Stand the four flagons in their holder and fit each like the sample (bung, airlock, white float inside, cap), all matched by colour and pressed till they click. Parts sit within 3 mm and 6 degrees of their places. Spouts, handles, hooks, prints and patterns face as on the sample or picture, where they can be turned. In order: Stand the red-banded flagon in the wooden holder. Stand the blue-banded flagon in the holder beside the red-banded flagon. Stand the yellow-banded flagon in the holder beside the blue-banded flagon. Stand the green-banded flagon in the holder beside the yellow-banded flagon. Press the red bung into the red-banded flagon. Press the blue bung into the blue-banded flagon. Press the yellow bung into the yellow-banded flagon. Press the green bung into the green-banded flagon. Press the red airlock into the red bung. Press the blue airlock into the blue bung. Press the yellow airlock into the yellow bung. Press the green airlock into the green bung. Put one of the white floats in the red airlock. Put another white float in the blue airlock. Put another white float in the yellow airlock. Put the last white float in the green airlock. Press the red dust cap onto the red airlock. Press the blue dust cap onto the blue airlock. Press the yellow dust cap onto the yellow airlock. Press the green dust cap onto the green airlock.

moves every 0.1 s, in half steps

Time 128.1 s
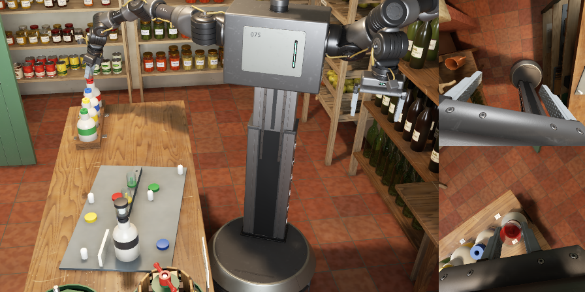C534 R344753770466593510525499597035e420660741 L611679548500600500403500524110e660598586

R497500499
R497500499499500498500
hold
R504490499
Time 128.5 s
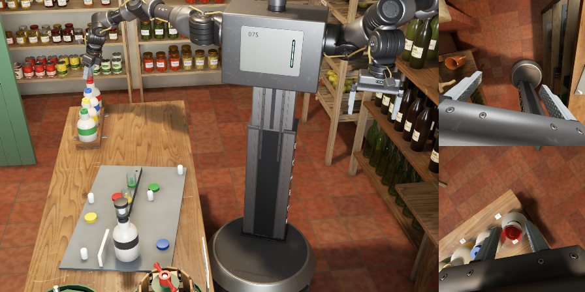C534 R344753770467594509525500597050e420660741 L610678549500600500403500524110e660598586

R504472499
R502452499
R504440486500498500500
R513436467499496498500
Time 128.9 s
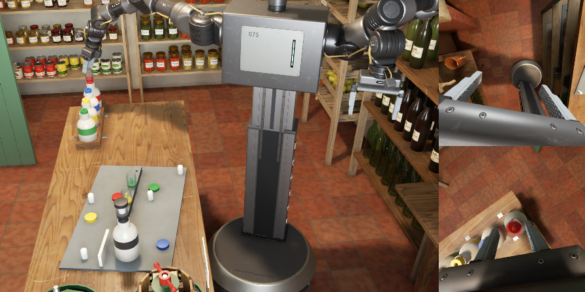C534 R344743768467594509524500597050e422652742 L610678549500600500403500524110e660598586

R523446432499494498500
R533464406499492498504e526438511
R537494390499488498500e521458508
R537516390499488498500e512480505
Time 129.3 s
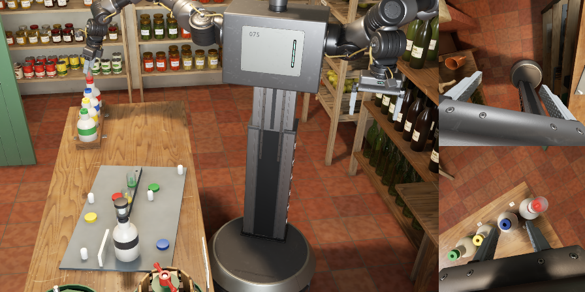C534 R350737752467594507519499598054e427640744 L610678548500600500403500524110e660598586

R535530392497488497500e503496501
R535532391497486497500
R537530390499484496500
R538528387499484496500
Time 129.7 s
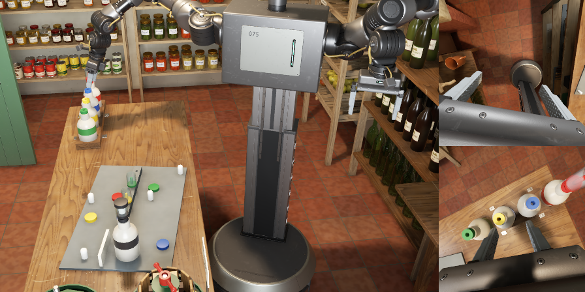C534 R358744727469595503508500600054e426640744 L610678549500600500403500524110e660598586

R539524389499484496500
R539522389499482496500
R537520390501482496500
R536520388501480496500
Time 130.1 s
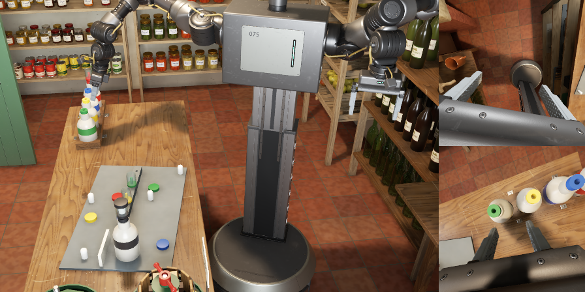C534 R366748704471596499496500600054e420641739 L610678549500600500403500524110e660598586

R539518389499480496500
R539518389499480496500
R538518387499480496500
R539518389501480496500
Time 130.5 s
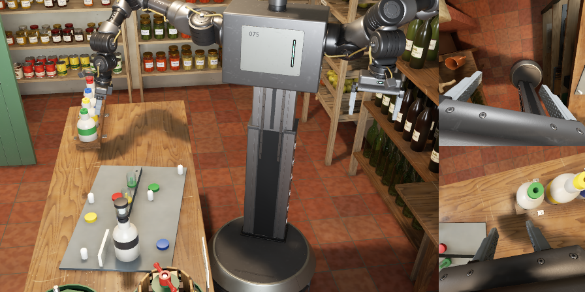C534 R374752681474596495482500598054e411645730 L610678548500600500403500524110e660598586

R538518387501480496500e450532436
R539520389501480496500
R538520387501480496500
R538518387501480497500
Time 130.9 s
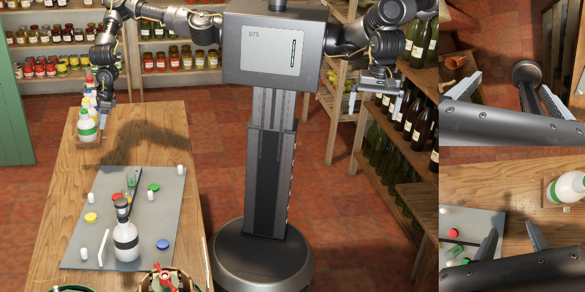C534 R381756658478597492468500595054e401651715 L610678549500600500403500524110e660598586

R538518387501480497500
R539518389501480497500
R539518389501480496500
R539518389501480496500
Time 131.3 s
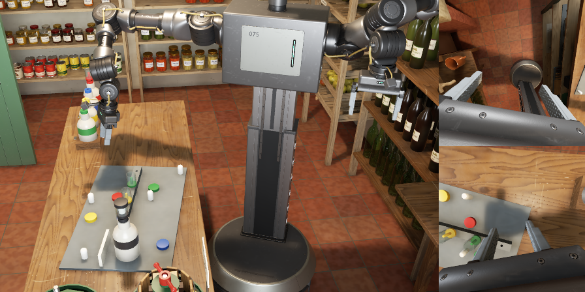C534 R389760635481598490455500589054e393659696 L610678548500600500403500524110e660598586

R539518389501480497500
R537518390501482497500
R538518387501482497500
R539518389503482497500e502530386
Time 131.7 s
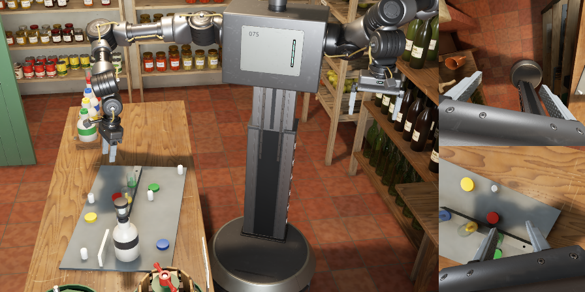C534 R397764612485598489443500582054e391667674 L610678548500600500403500524110e660598586

R539516391503482497500
R539516389501484497500
R539518389501486497500
R537518392502486499500
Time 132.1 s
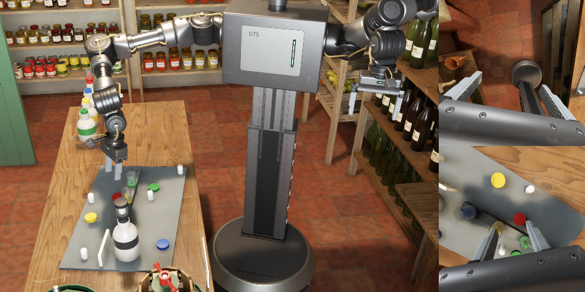C534 R405767589488599490435500576054e394673651 L610678548500600500403500524110e660598586

R537518390500486500500
R536518394500488500500e542518399
R535516403499490498500e543514409
R529514420500492500500e541512424
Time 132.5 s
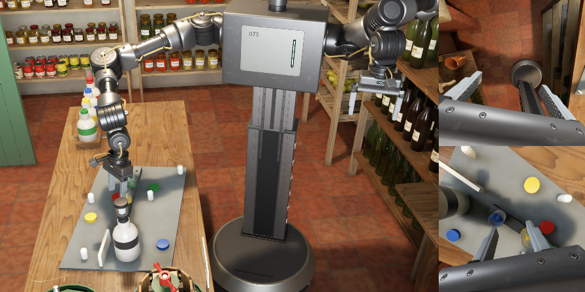C534 R412771569489599489428500570054e402677631 L610679548500600500403500524110e660598586

R521516441500496500500e534512443
R511518463500498500500
R505514484
hold
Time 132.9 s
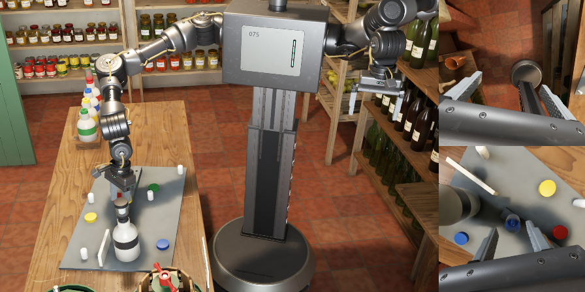C534 R414774562490599490427500569054e408679622 L610679548500600500403500524110e660598586

R500500500
hold
hold
R500520500
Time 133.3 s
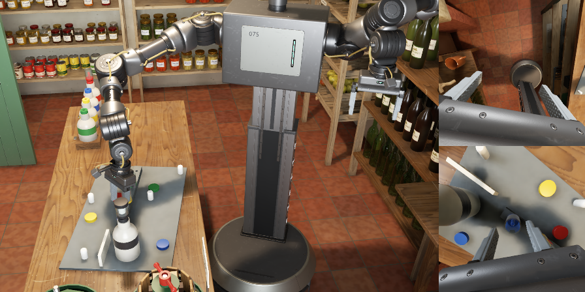C534 R414774561490599489427500569054e408680622 L610678548500600500403500524110e660598586

R499540503
R499552503
R499550503
R500542500
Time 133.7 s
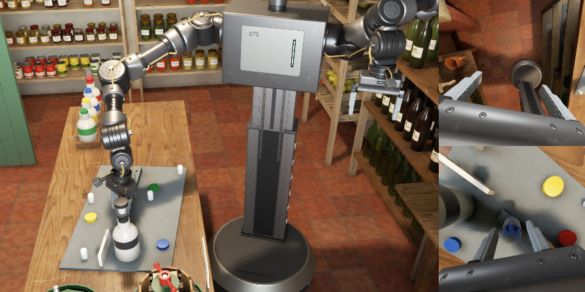C534 R414785562490599490427500569054e410685621 L610678548500600500403500524110e660598586

R500528500
R500514500
hold
hold
R500498500500500500468
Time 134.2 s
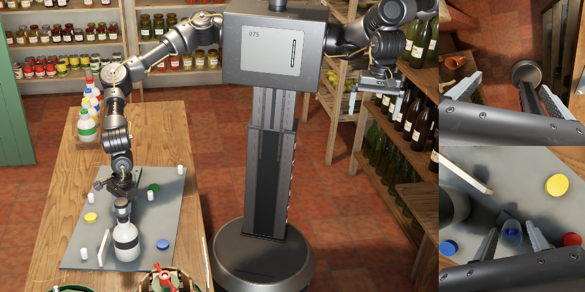C534 R414787562490599489427500569054e411687620 L610678548500600500403500524110e660598586

hold
hold
hold
hold
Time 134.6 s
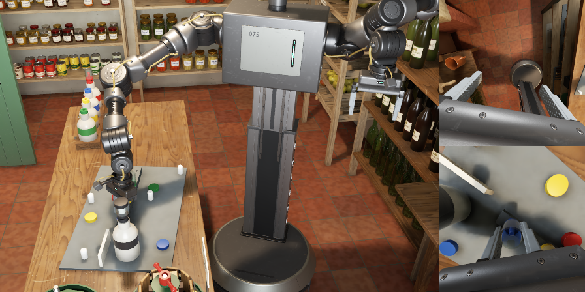C534 R414787562490599489427500569034e411687620 L610678548500600500403500524110e660598586

hold
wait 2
R500476500
R499450504
R491436526
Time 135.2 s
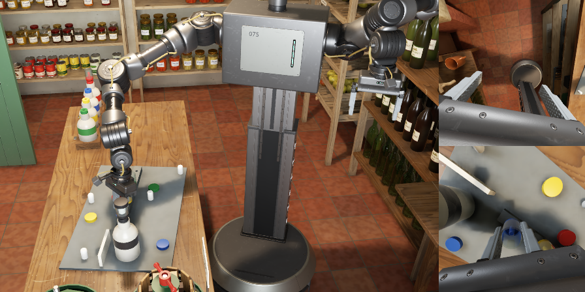C534 R414781562490599489427500569034e409685621 L610679548500600500403500524110e660598586

R481442554e456460554
R469454581e448460575
R463468602500502500500
R461476609
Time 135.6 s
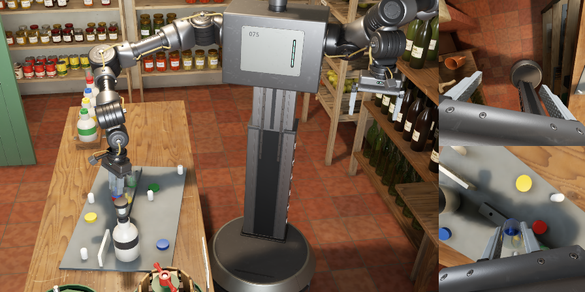C534 R408772580489599489428500569034e399677636 L610679548500600500403500524110e660598586

R459476609501502497500
R461476609501502497500
R461476609500504500500
R461476609
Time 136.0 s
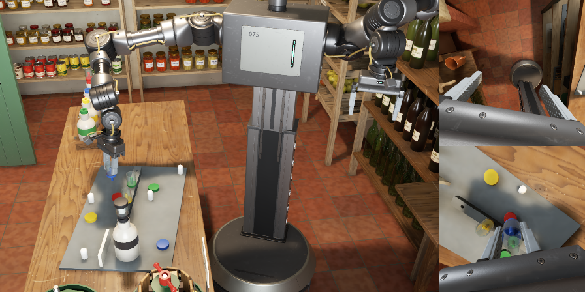C534 R400767602489599489429500571034e392672658 L610678548500600500403500524110e660598586

R460476611502504499500
R461476611
R461476609500504500500
R459476609
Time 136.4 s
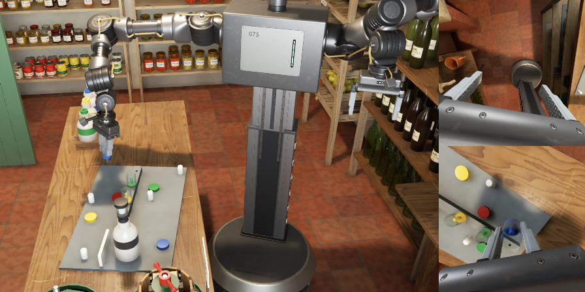C534 R391762624489599489431500572034e391665681 L610678548500600500403500524110e660598586

R461476609500504500500
R461476609
R461476611500504500500e527464600
R461476609500504500500
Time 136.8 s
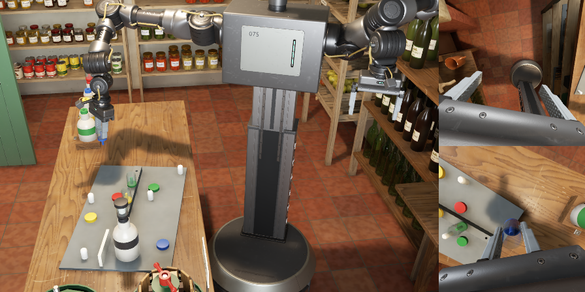C534 R383757647489599490433500574034e395656703 L610678548500600500403500524110e660598586

R460476607500504500500
R460476611502504499500
R461476609
R461476609500504500500
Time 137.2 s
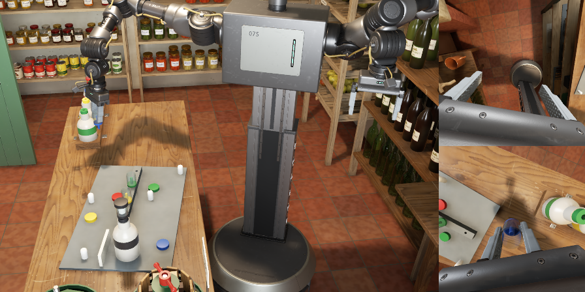C534 R375752669489599490434500575034e403649719 L610678548500600500403500524110e660598585

R461476609e545474563
R461476609500504500500e543480556
R460476607500504500500
R461478609
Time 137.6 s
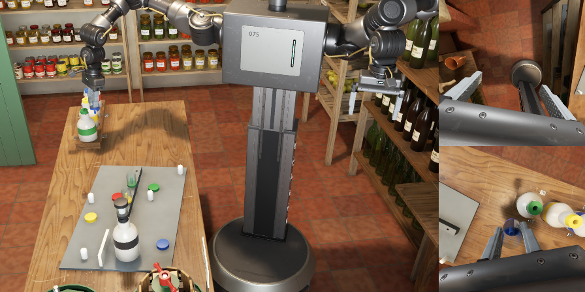C534 R368748689489599490436500577034e412644731 L610678549500600500403500524110e660598586

R461482609501504502500
R460492607
R462496604502504499500
R464488599
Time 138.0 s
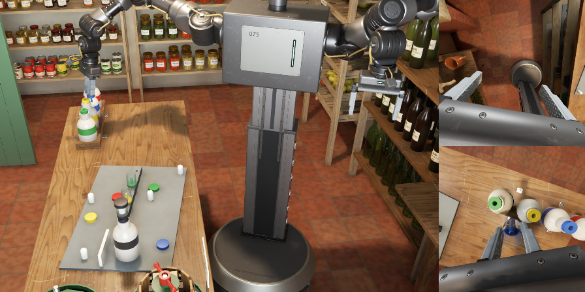C534 R359745713489599491438500579034e416641735 L610678549500600500403500524110e660598586

R465474597500502500500
R464470597501502502500
R464476599
R468492592500502500500
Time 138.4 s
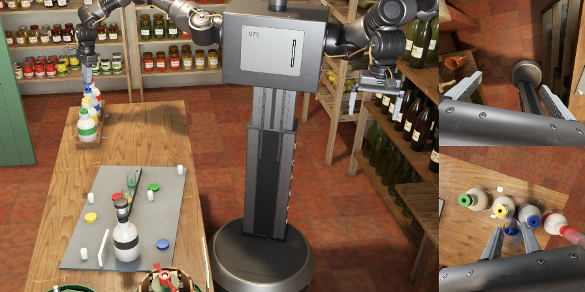C534 R352740734488599491439500579034e417640735 L610678548500600500403500524110e660598586

R471508580500502500500
R476518558
R484520536
R493512517
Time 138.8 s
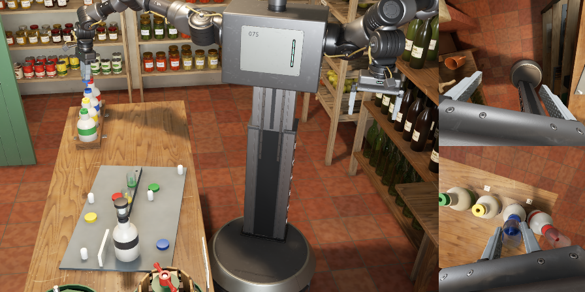C534 R348743744488599491439500579034e413646733 L610678549500600500403500524110e660598586

hold
hold
hold
R500500500
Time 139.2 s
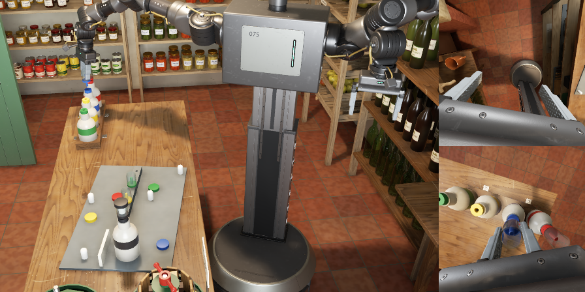C534 R348743745488599491439500580034e413647732 L610679548500600500403500524110e660598586

R498508501
R500516500
R502520499
R502520499
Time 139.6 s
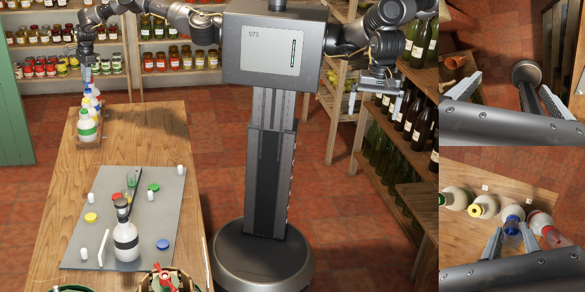C534 R348747745488599491439500580034e412649732 L610678548500600500403500524110e660598586

R500520500
R500522500
R500522500
R500522500
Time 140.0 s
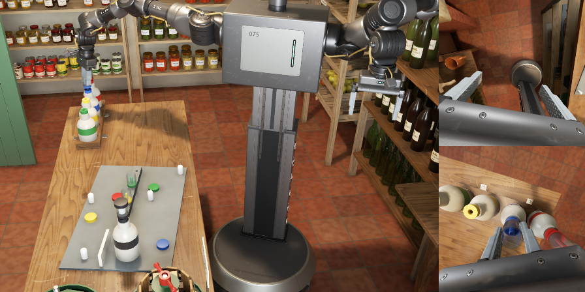C534 R348751745488599491439500580034e412653732 L610678548500600500403500524110e660598586

R500522500500502500500
R500522500
R499522498
R499530498
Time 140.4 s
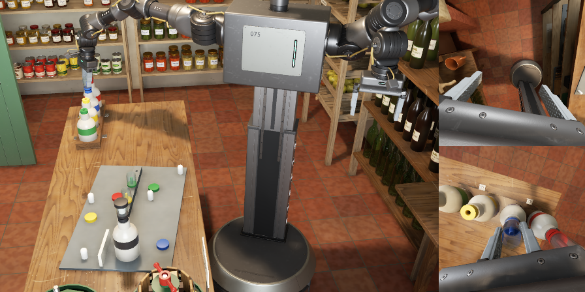C534 R348753745487599491440499580034e411655732 L611679548500600500403500524110e660598585

R497534499
R497536499
hold
hold
R499518498
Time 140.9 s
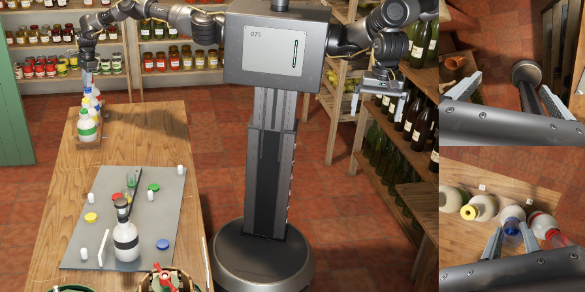C534 R348753745487599491440499580034e411656731 L611679548499600500403499524110e660598585

R499504498499498498516
R497500499
hold
hold
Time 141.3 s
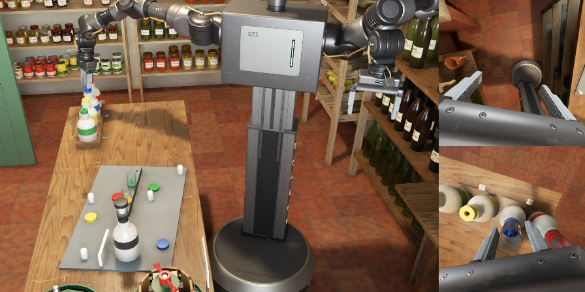C534 R347754745488599491440500580050e411654732 L609678549500600500403500524110e660598586

R506492498
R504476499
R500460500
R503444495
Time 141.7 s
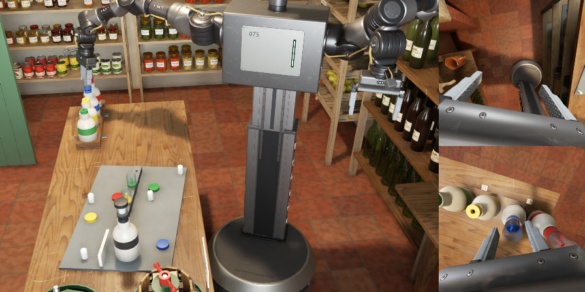C534 R348748745488599491440500580050e412651732 L610678548500600500403500524110e660598586

R507436483500498500500
R521444454500494500500
R531460425500488500500
R536480409500482500500
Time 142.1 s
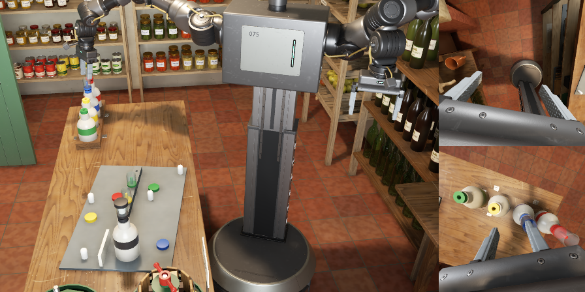C534 R352737734488599491435499576050e417640735 L610678548500600500403500524110e660598586

R534498409499482498500
R531508419499484498500
R525512433497488499500
R519514452498492501500
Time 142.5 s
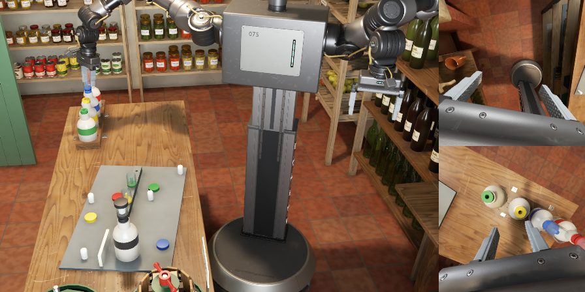C534 R358739718490599489428500569050e418636736 L610678548500600500403500524110e660598586

R513516469
R507510483500498500500
hold
hold
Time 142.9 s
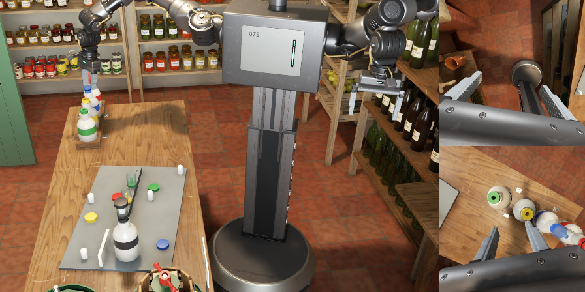C534 R359740715490599489427500568050e418637735 L610678548500600500403500524110e660598586

hold
B500500505
B500500518
B500500533
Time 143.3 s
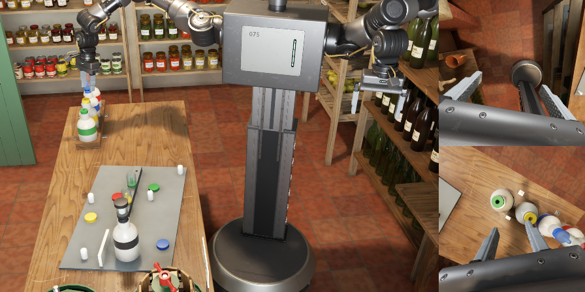C534 R358741709490599489424500565050e417637733 L614678551500600500402500521110e661598588

R501498496 L504500499 B500500538
B500500527
R502500499
R500502506 L496500501
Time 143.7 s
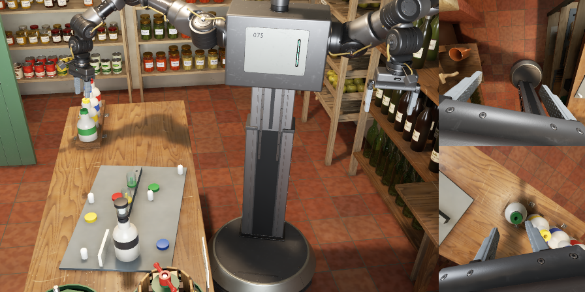C534 R357740695491599489420499560050e412637721 L623679554500600500401500514110e668598597

hold
hold
hold
hold
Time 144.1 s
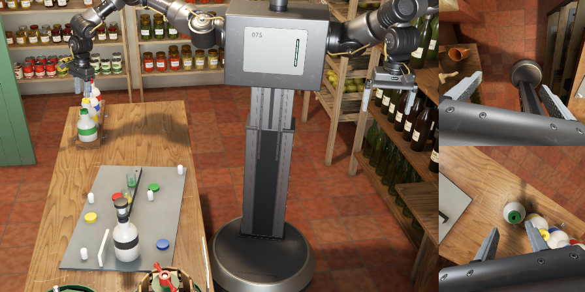C534 R356741697491599488420500561050e412637722 L621678555500600500401500515110e668598596

hold
hold
hold
R509506482500500500504
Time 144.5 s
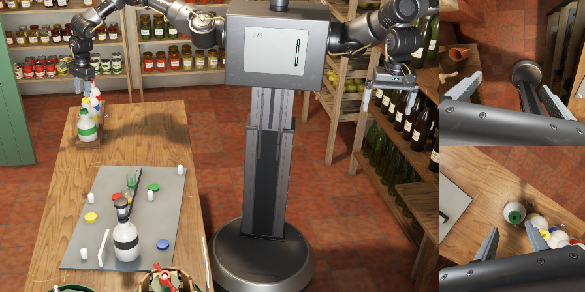C534 R356741696491599488420500561050e412637722 L622678555500600500401500515110e668598596

R521512460
R535518432502500499500
R543522417501500497500
R549526409501498497500
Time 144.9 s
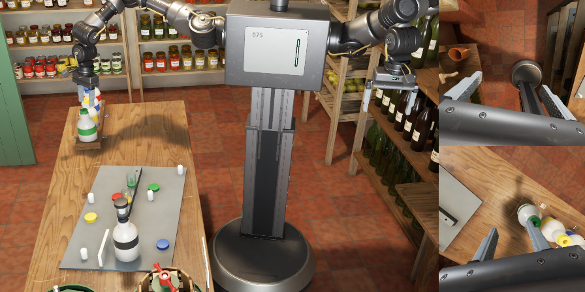C534 R364745682492599489420500561054e411639720 L622678555500600500401500515110e668598596

R549528409503500497500
R548528407503500497500
R550528405
R550526407503498497500
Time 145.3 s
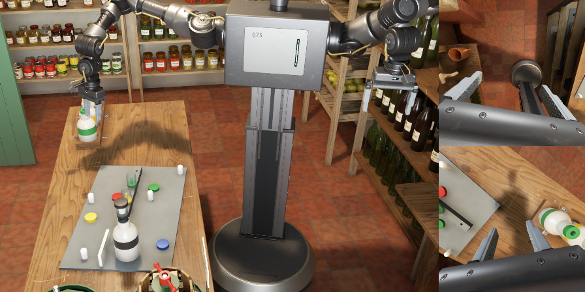C534 R374751663493599491420500560054e404643712 L621678555500600500401500515110e668598596

R552526404503498497500
R552528404503500497500
R552528404503500497500
R550528407503500497500
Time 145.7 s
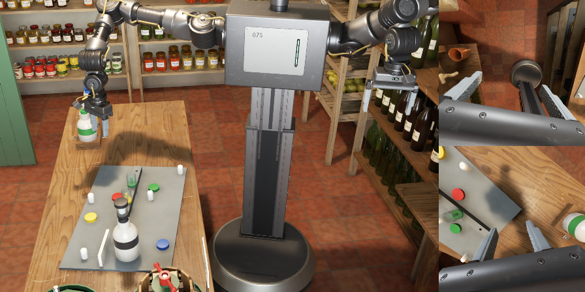C534 R384756643495600494420500560054e397649698 L622678554500600500401500515110e668598596

R550526407503498497500
R550526407504500499500
R550526405504500499500
R552528404503500497500
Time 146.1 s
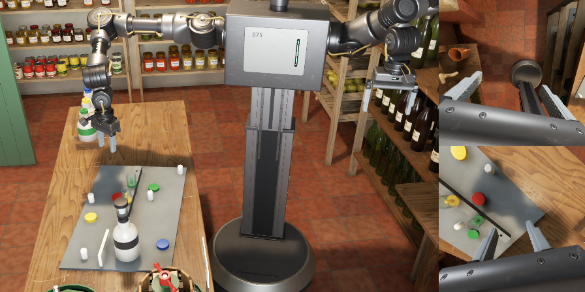C534 R393761626497600496420500560054e392658680 L622678555500600500401500515110e668598596

R550528405503500497500
R550528407503498497500
R550526407
R550526407504500499500e513538393
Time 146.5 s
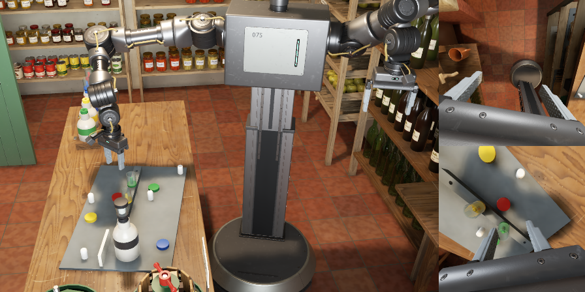C534 R405768604499600498420500559054e391668659 L621678555500600500401500515110e668598596

R549526409e518528396
R543522417502500499500e520528412
R537520432e521526428
R525520454
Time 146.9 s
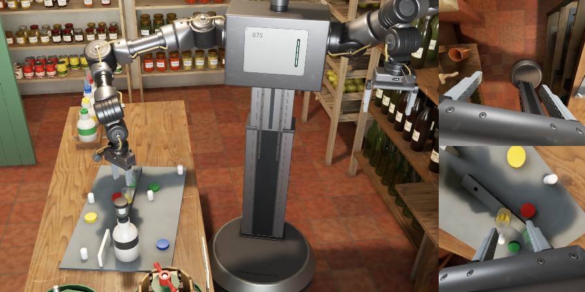C534 R414772589499600500420499560054e396674640 L622679554500600500401500515110e668598596

R516518470499500498500
R507512487
R503504495
R500500500
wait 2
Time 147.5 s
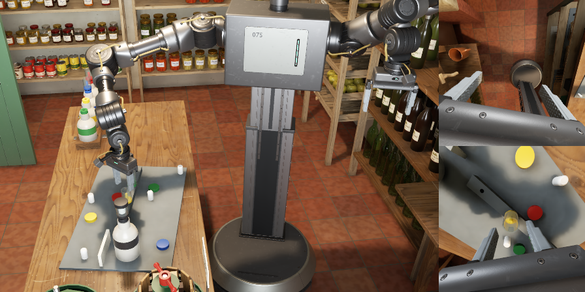C534 R415774586500600500420500560054e397676636 L622678555500600500401500515110e668598596

R502520499
R504540499
R503552501
R502550499
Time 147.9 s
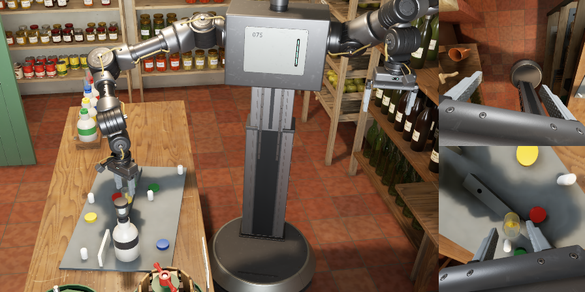C534 R415781586500600500420500560054e399680634 L622678555500600500401500515110e668598596

R501540502
R501528502
R500514500
hold
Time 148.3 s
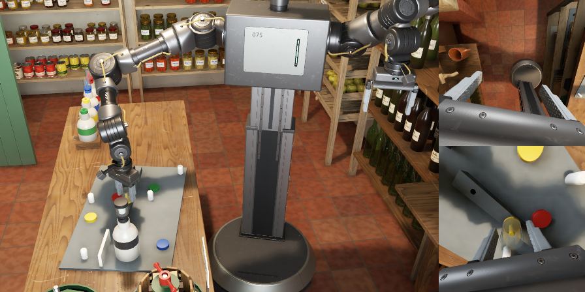C534 R415787586500600500420500560054e400683633 L622678554500600500401500515110e668598596

hold
R500498500501500502468
hold
hold
